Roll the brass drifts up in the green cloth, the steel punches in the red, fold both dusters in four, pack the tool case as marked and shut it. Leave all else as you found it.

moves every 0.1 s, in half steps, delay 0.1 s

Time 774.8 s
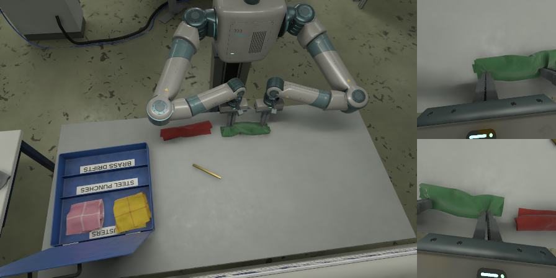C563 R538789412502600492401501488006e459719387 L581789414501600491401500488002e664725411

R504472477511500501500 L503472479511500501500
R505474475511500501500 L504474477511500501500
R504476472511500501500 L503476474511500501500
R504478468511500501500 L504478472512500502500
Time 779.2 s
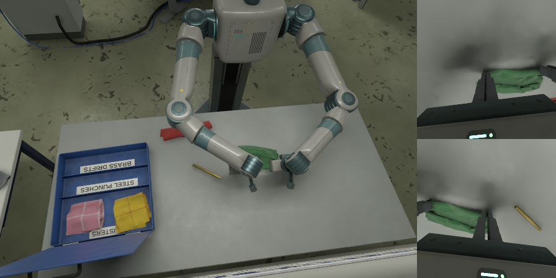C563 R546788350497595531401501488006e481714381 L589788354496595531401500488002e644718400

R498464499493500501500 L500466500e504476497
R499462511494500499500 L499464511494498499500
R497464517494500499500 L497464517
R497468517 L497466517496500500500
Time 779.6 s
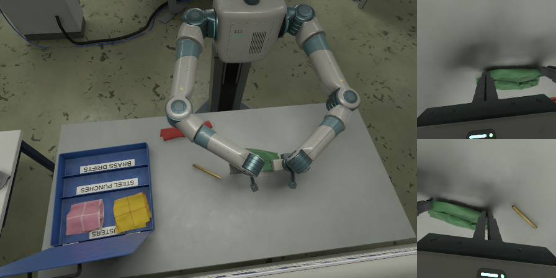C563 R546782350497596528401500488006e479710381 L589783354497596527401500488002e646714401

R498470520 L498470520
R497472521497500501500 L499472522497500501500
R498474524 L498474524
R497474526 L497474526498500499500
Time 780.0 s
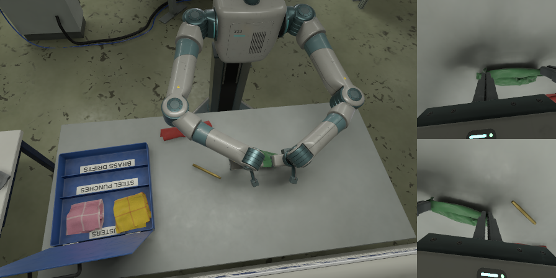C563 R545778353497596526401500488006e476708381 L588779356497596526401500488002e649712402

R497476526498500499500 L495474525498500499500
R497476526498500499500 L498474524
R495476525 L498474524497500501500
R496476523498500499500 L498476524497500501500
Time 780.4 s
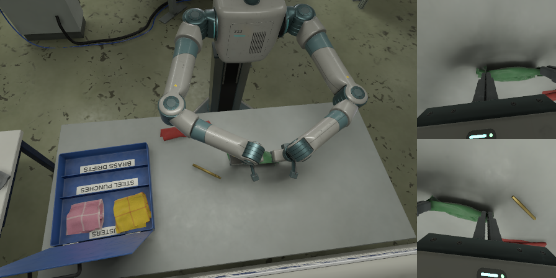C563 R545775356497597525401500488006e473707382 L588775360497597525401500488002e652711402

R496476523 L496476523
R499478522 L496478523
R497478521 L497480521
R498480520 L498482520
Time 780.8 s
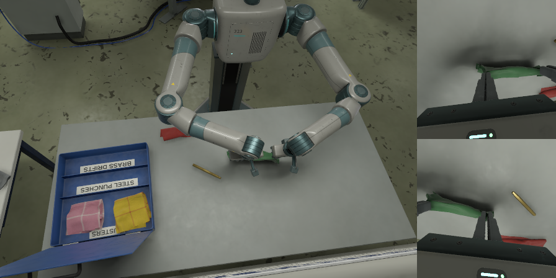C563 R545772359498597525401501488006e471705382 L588772363497597524401500488002e654710403

R496480519 L498482520
R496482519 L496482519
R496482519 L496480519
R498482520 L497482517
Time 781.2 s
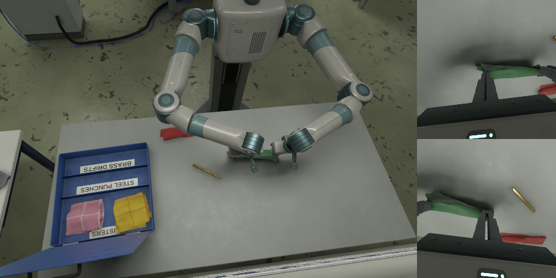C563 R544769362498597525401501488006e469704382 L587770366497597524401500488002e655709404

R498484515 L498484515
R499486513 L499486513
hold
hold
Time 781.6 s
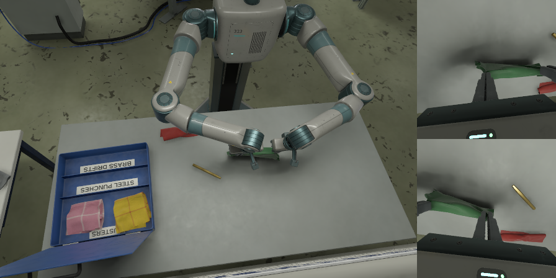C563 R544767364498597525401501488006e468703382 L587768367497597524401500488002e656708404

hold
hold
hold
R499494502497500501500 L499494502
R499492502e503490499 L500492500498500499500
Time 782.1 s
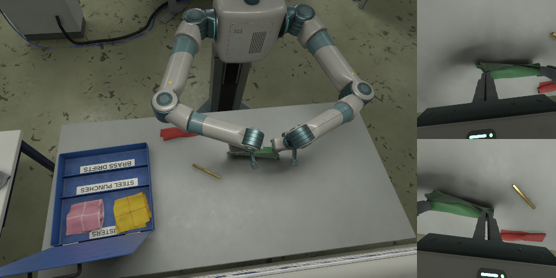C563 R544767364498597525401501488006e468703382 L587767367497597524401500488002e656708404

R499486502 L500486500
R500484500496500500500 L501482498496500500500
R500480500 L501480498
R500480500496500500500 L501480498496500500500
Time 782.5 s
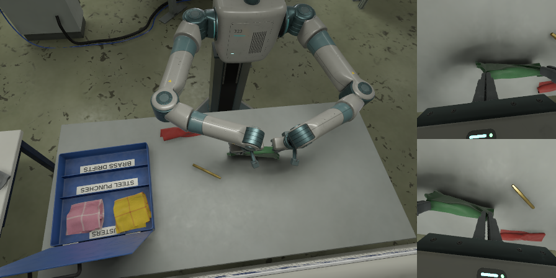C563 R544766364497597523401500488006e468701382 L587766367497597523401500488002e656707404

R499478502 L501480498
R499478502497500498500 L500480500497500498500
R499478502497500498500 L500480500496500500500
R500480500496500500500 L498478499
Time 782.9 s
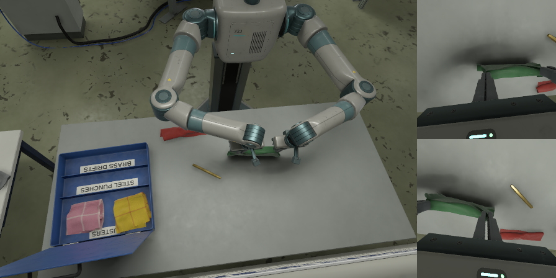C563 R544763363498598521401500488006e467699383 L587763366497598521401500488002e656705404

R500480500496500500500 L501478498496498500500
R500480500 L501478498496498500500
R502478501496500500500 L501480498
R499480502 L501480498497500498500
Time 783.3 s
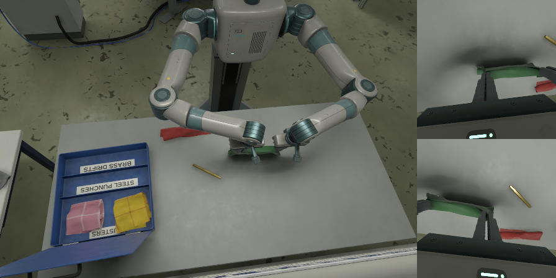C563 R544760363498598519401500488006e467698383 L587760366497598519401500487002e657703404

R501482503 L501482498497500498500
R499486502498500499500 L500486500
R499490502498500499500 L500490500
hold
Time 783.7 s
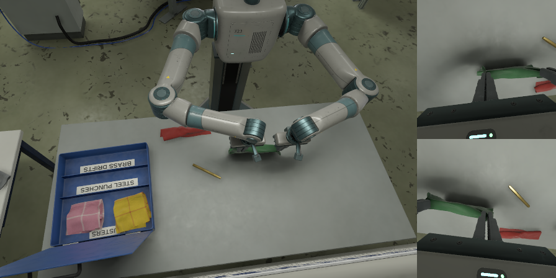C563 R544758363498598518401500488006e466696383 L587758365498598518401500487002e657702404

hold
hold
hold
hold
